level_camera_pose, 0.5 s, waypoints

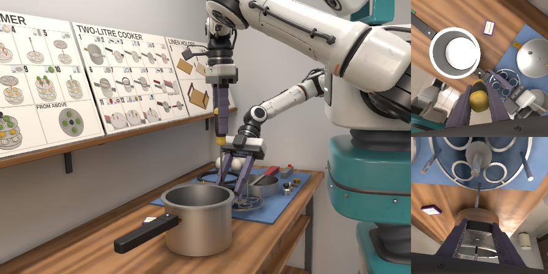R 56 312 982, -38 71 -59, 84 0 -55, 53. L 38 135 951, 0 100 1, -25 0 97, 29. Base. Camera 412, 0 16 99, 100 3 0
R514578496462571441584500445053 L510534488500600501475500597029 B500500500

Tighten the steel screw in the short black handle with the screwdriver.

R514578496462571441584500445043 L510535488500600500475500597000
